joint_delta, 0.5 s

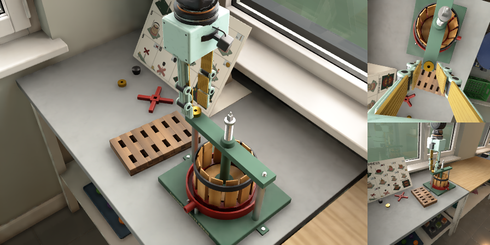R joints -11 37 99 0 44 96, 802 152 235, 0 0 -100, -100 -9 0, 42. Torso joints 158. Base. Camera 319 -409 906, 44 55 -71, 78 -63 -1

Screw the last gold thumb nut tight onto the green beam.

R449512461505526327506 B500500500
